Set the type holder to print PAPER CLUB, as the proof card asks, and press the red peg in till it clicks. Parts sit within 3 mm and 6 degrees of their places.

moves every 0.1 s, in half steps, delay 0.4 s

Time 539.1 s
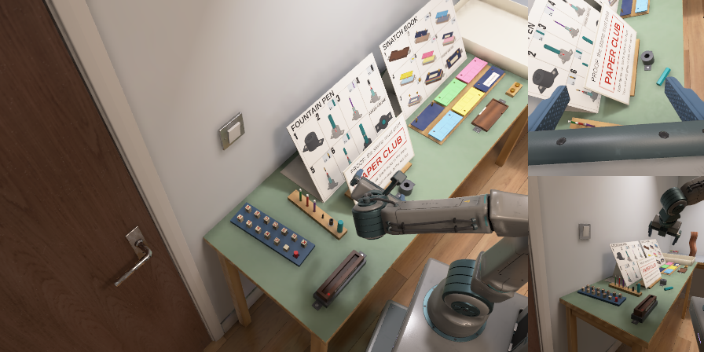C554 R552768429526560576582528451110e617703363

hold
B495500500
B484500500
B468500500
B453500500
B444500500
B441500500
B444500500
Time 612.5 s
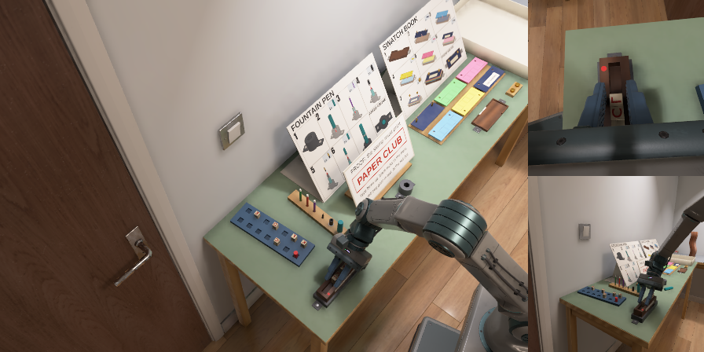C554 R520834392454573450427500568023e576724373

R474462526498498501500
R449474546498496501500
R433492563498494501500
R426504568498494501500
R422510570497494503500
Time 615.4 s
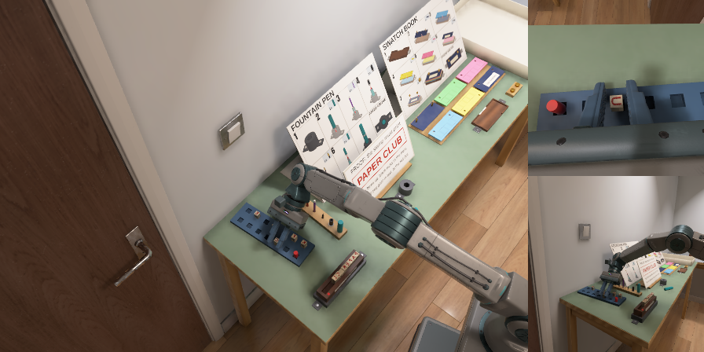C554 R479841427456568441420500560023e557765399

hold
R500490500
R500478500
R500462500
R503452497e503474486
R513438488503502501500
R526434474
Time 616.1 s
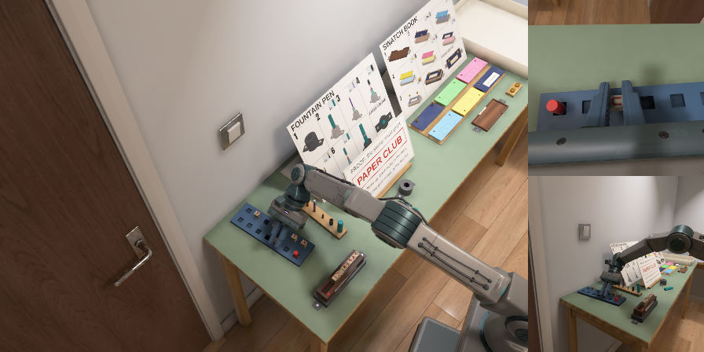C554 R479841427456568441420500560013e557765399

R548450453504504505500
R565478435505504507500
R575494423505506507500
R575500425507504506500e541418436
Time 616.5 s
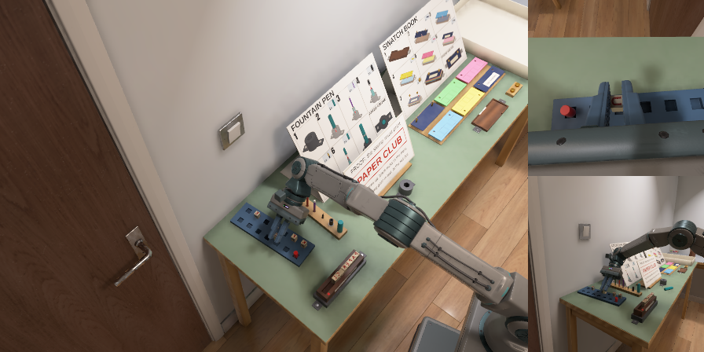C554 R480831426455568442420499560013e558759396

R575502425507504506500e545428439
R575502425507504506500e549434446
R574500427507506506500
R568500432507504506500
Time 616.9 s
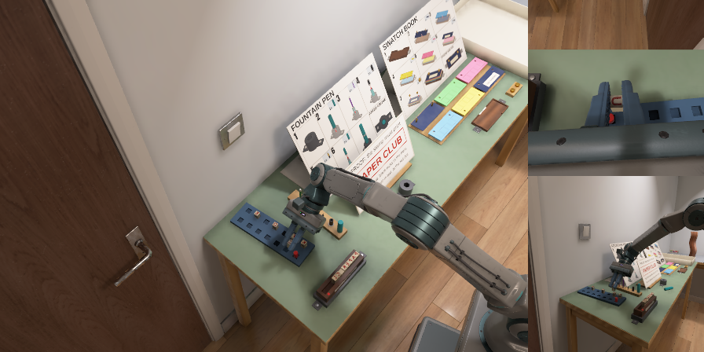C554 R492825414450568446423494563013e565739385

R552502447504504505500
R537502464
R519502482
hold
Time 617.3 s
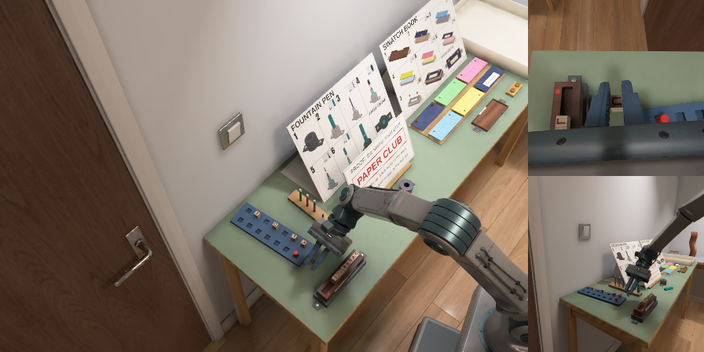C554 R507825399445568452426486566013e575725374

R499500498502500499500
hold
hold
R509516494500498500500
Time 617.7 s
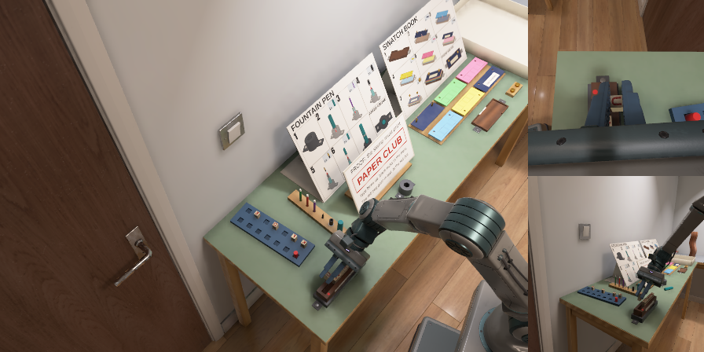C554 R515825391442568454428483567013e582719370

R517530489500496500500
R515532490
R507520495
R503512497
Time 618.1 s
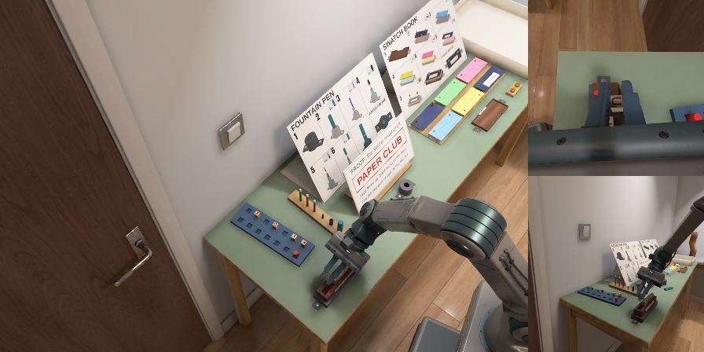C554 R515825390442568455428483567013e582719369

R505506496
R504502499497500497500
R501502502493500492500
R497506503488500487500
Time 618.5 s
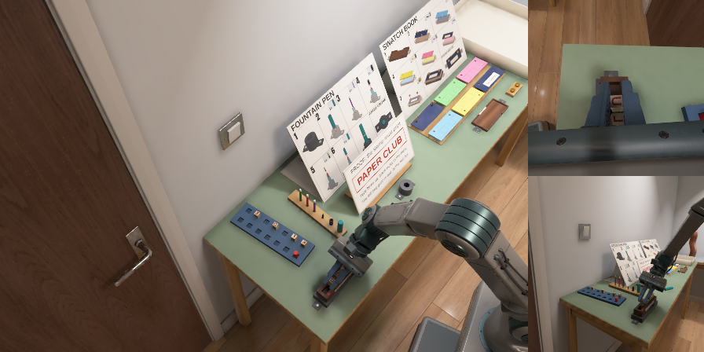C554 R517830389443568454427483566013e580720371

R497506503485500484500
R497506503488500486500
R498504505489500489500
R502504506
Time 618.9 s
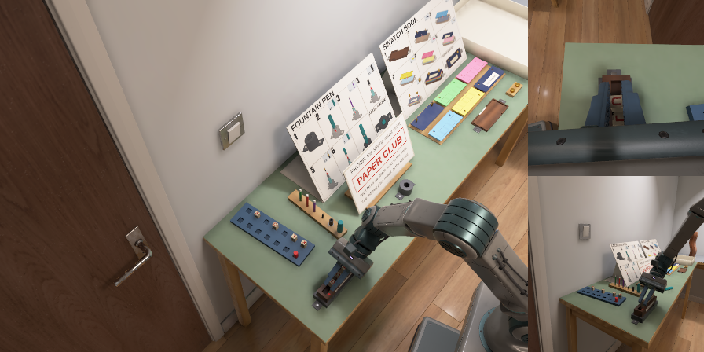C554 R518831388445568452426486566013e579721371

R504506505
R503506503500500500500
R500506500
hold
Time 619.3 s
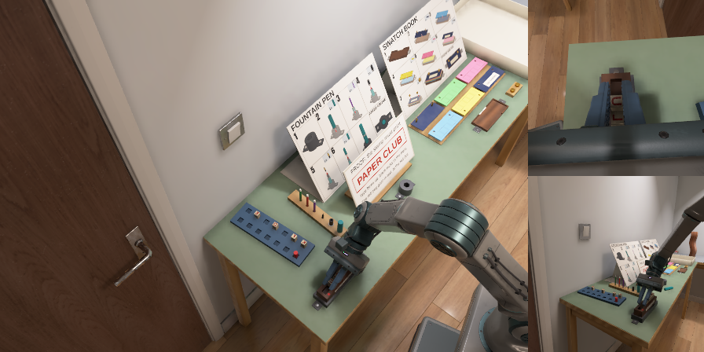C554 R517833389451569446425499567013e576724373

hold
R500502500500500500510
hold
hold
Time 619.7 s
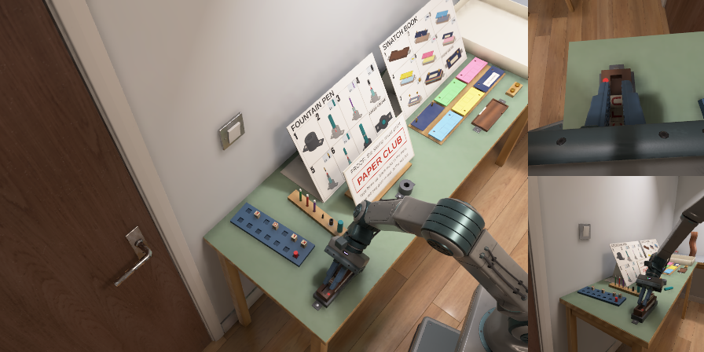C554 R518834390452568445425500567013e575725374

hold
R500496500
R500482500
R496466506500504500500e514484486
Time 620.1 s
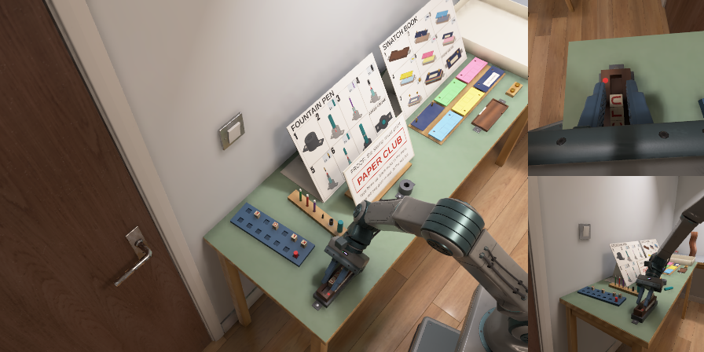C554 R518834390452568445425500567023e575725374

R476462531502522499500
R453472560501542497500
R433488585501558497500
R426502596501568497500
R423508600502572499500
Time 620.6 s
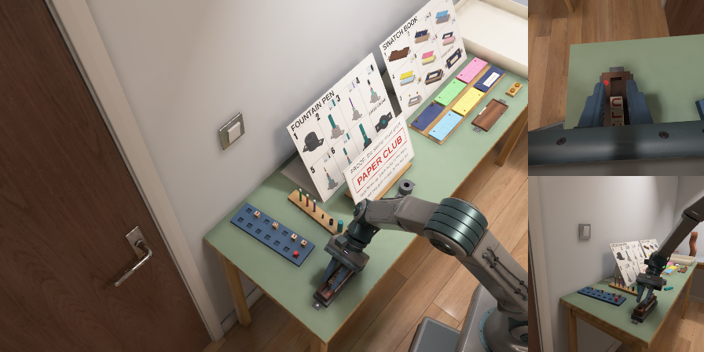C554 R518831390451569446426500567023e577723373

R423510600502572499500e468524489
R423510600501570497500
R423510598501570497500
R425510599501570497500
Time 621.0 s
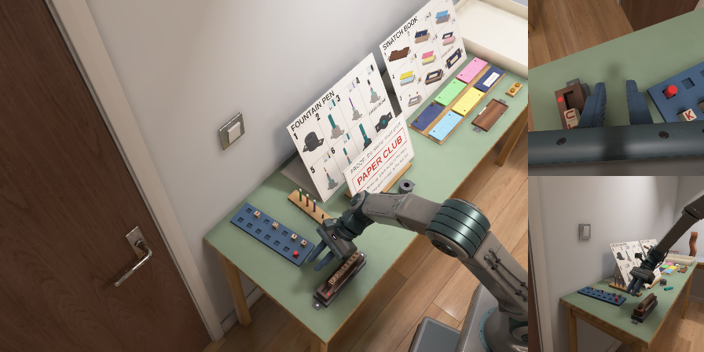C554 R506827405437570467455501589023e576724372

R426508596501570497500
R432508589501564497500
R438508583502558499500e447564487
R449506568502548499500
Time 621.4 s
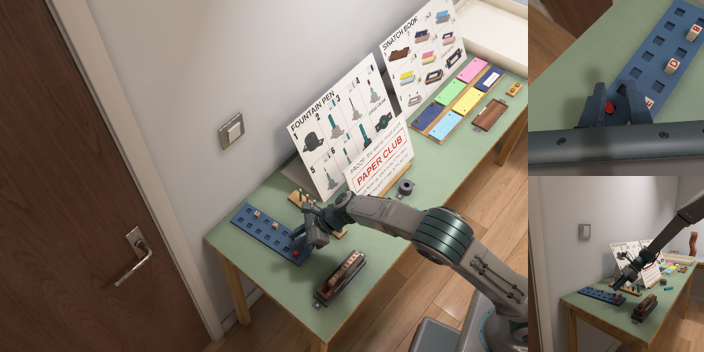C554 R490830425430572500502502600023e569729371

R459504549502538499500
R475500529502522499500
R490500513501510502500
hold
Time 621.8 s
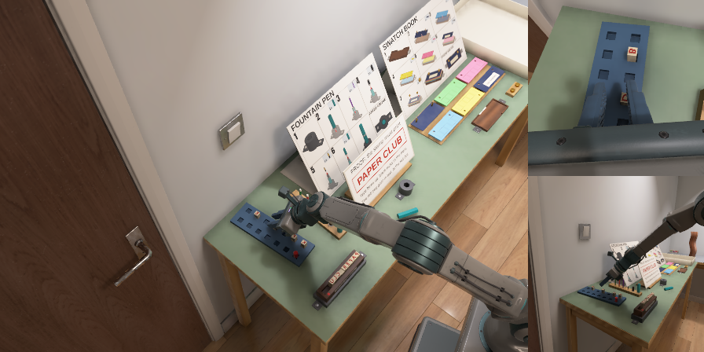C554 R477832444439573529545502589023e560740370

hold
R488508509
R475516519
R462526530
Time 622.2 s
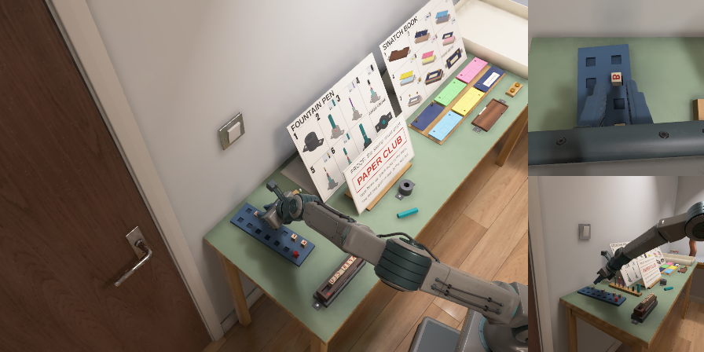C554 R471832450445574540560501580023e553749366

R459530532
R472532522
R488532509
R499520498
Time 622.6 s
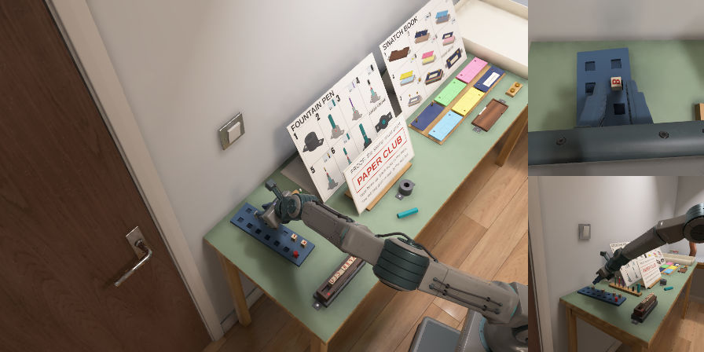C554 R469834452445573540560502580023e552752368

R502512499
R501504502
hold
hold
